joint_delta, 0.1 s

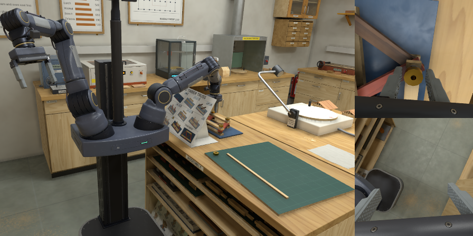R joints 25 -25 -7 95 2 89 -66, 255 -389 441, 35 20 -91, 50 -86 0, 110. L joints 86 46 -47 66 45 65 47, -118 719 74, 0 0 -100, 0 100 0, 38. Torso joints 588. Base. Camera 1359 -485 675, -80 50 -33, 51 86 4

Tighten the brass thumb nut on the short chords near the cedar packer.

L482513457501535515771500 B500500500
